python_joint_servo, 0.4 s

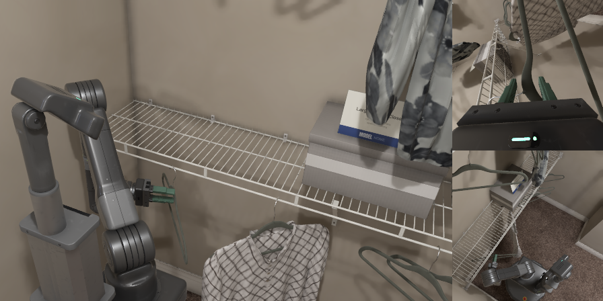R joints -53 50 125 -60 87 106, 377 49 885, 40 -91 -10, 28 23 -93, 46. Torso joints 374. Camera -620 -529 1813, 79 30 -54, 39 -92 6
arm.servo_j([-0.933, 0.880, 2.179, -1.051, 1.510, 1.857])
arm.gripper.move(0.046)
torso.move(0.374)

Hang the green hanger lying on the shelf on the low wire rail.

arm.servo_j([-1.141, 0.862, 2.170, -0.844, 1.536, 1.849])
arm.gripper.move(0.065)
